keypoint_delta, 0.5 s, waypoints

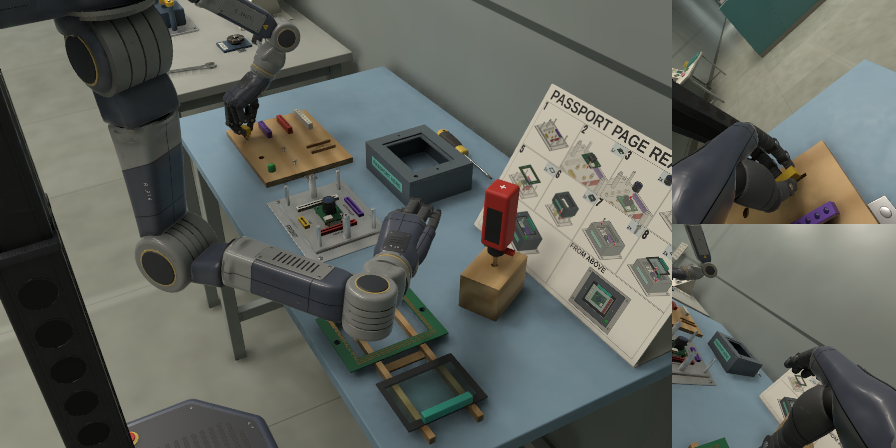R 69 697 885, 23 74 63, 25 -67 70, 96, tips 15 -12 123, 21 106 124, 4 106 125, -13 107 122, -28 104 102. L -260 801 1500, 0 100 0, 90 0 43, 6, tips 15 -36 124, 21 -58 125, 0 -55 124, -10 -40 61, -21 -40 55. Base. Camera 845, -3 59 81, 100 6 0

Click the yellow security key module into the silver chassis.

R500500500t500500500 L538463409494500497504500502t503468484i499517493m505513493r500500497l500499497 B500500500
